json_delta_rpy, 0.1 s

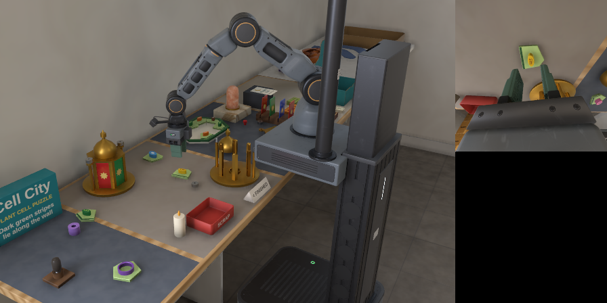R 439 293 898, 0 -1 -100, 34 -94 1, 35. Base. Camera -621 1492 1693, 52 -73 -45, -82 -58 0

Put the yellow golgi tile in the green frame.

{"arm": {"position": {"x": -0.3, "y": -0.2, "z": -1.3}}}
